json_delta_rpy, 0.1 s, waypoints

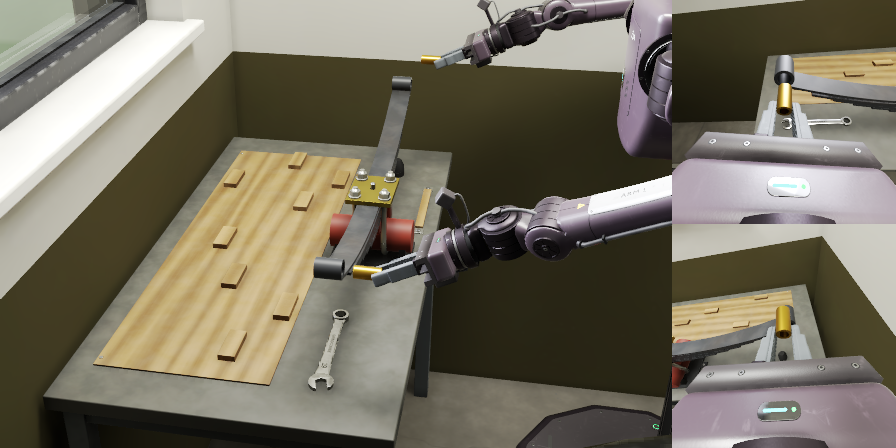R 513 -438 284, 90 2 -44, 0 -100 -4, 21. L 512 437 222, 90 6 -43, -1 -99 -16, 21. Base. Camera 327 1663 988, 18 -86 -48, -98 -20 -1

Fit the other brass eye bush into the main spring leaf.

{"right": {"position": {"x": -0.4, "y": 0.0, "z": 0.4}, "rotation": {"roll": -0.1, "pitch": 0.4, "yaw": 0.0}, "grip": 0.00}, "left": {"position": {"x": 1.0, "y": 0.2, "z": 1.2}, "rotation": {"roll": 0.0, "pitch": -0.1, "yaw": 0.0}, "grip": 0.00}, "base": {"forward": 0.9, "left": 0.0, "turn_left": 0.0}}
